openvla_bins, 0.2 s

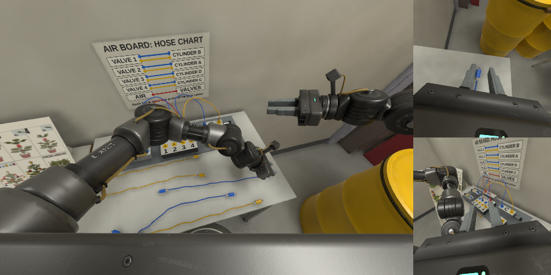R 204 -96 456, -90 -9 42, 34 -74 57, 28. L 271 129 607, 70 34 63, 15 79 -60, 28. Base. Head 0 53. Camera 648, 0 -61 -80

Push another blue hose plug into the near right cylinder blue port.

128 128 128 128 128 128 64 130 139 144 128 128 128 64 128 128 128 128 128
